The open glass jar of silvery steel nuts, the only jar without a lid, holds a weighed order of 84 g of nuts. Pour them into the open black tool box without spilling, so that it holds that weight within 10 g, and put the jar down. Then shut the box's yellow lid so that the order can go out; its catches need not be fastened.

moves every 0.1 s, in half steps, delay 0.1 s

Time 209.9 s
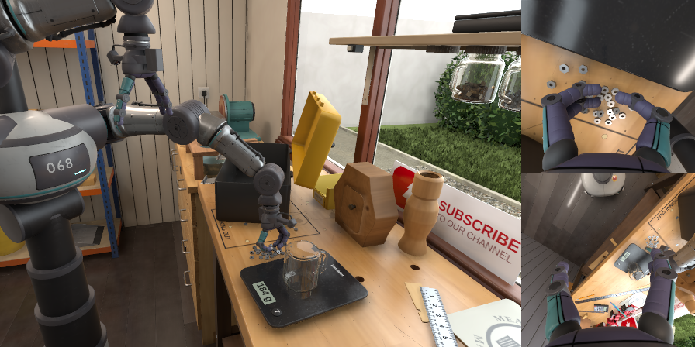C522 R454526377500600500546500589083t500450596i508549597m492549597e405504364 L511608406511599487424500435013t500513584i508489584m492489584e460538425

L506480519501484491500
L502488511502492494500
hold
hold
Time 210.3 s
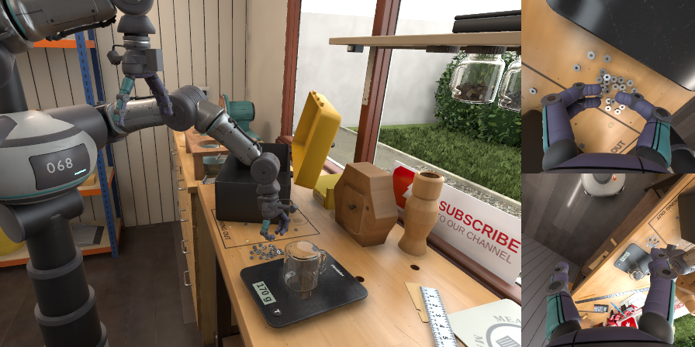C522 R454526377500600500546500589083t500450596i508549597m492549597e405504364 L513604411519598490433505426013t500513584i508489584m492489584e459531425

L502502501501488498500t500499500
L505506503502474497500t500496500i500504501m500504501
L510512507504458491500t500495500
L511516508506442487500t500495499i500505500m500505500
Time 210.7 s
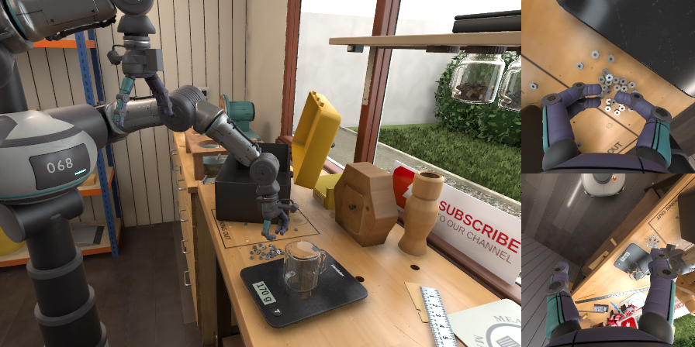C522 R454526377500600500546500589083t500450596i508549597m492549597e405504364 L513604411521598493440507420011t500511584i508489585m492489584e459532424

L512518511508432486500t500496500i500506500m500505500
L515518510506430485500t500497500i500506500m500505500
L515516510506430485500t500497500i500505500m500505500
L515516510508434486500t500496500m500504500
